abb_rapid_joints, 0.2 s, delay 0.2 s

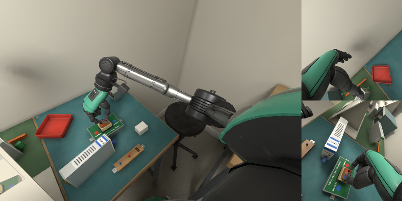R joints 51 28 -47 91 77 -88 -52, 462 -57 93, 1 -10 -100, -14 99 -10, 8, tips 15 30 124, 15 64 125, 7 43 72, -10 40 65, -22 40 57. L joints 76 36 -43 98 50 -101 40, 561 172 334, 0 0 -100, -100 0 0, 96, tips 15 12 123, 21 -106 124, 4 -106 125, -13 -107 122, -28 -104 102. Torso joints 318. Base. Camera 96 -43 526, 59 -38 -71, -52 -85 3
T_ROB_R: MoveAbsJ [50.6,27.9,-46.9,90.8,77.1,-87.5,-52.1], vmax, fine, tool0;
T_ROB_R: g_MoveTo 8.4;
T_ROB_R: Set_thumb [14.5,29.9,124.3];
T_ROB_R: Set_index [15.2,63.6,125.1];
T_ROB_R: Set_middle [6.7,42.9,71.7];
T_ROB_R: Set_ring [-9.6,40.4,64.6];
T_ROB_R: Set_little [-21.8,40.4,57.1];
T_ROB_L: MoveAbsJ [75.8,36.2,-43.2,97.8,49.6,-100.7,39.7], vmax, fine, tool0;
T_ROB_L: g_MoveTo 96.0;
T_ROB_L: Set_thumb [15.1,12.0,123.1];
T_ROB_L: Set_index [21.1,-105.7,124.2];
T_ROB_L: Set_middle [4.0,-106.2,125.3];
T_ROB_L: Set_ring [-12.5,-106.9,121.6];
T_ROB_L: Set_little [-28.1,-104.4,102.2];
Set_torso [318.0];
Set_base [0.0,0.0,0.0];

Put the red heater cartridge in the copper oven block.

T_ROB_R: MoveAbsJ [38.0,43.1,-40.7,116.1,80.8,-82.9,-29.5], vmax, fine, tool0;
T_ROB_R: g_MoveTo 9.2;
T_ROB_R: Set_thumb [14.6,29.6,124.3];
T_ROB_R: Set_index [14.9,64.2,125.6];
T_ROB_R: Set_middle [5.8,43.1,74.1];
T_ROB_R: Set_ring [-9.6,40.4,66.3];
T_ROB_R: Set_little [-20.8,39.4,59.8];
T_ROB_L: MoveAbsJ [75.9,36.2,-43.2,97.8,49.7,-100.7,39.6], vmax, fine, tool0;
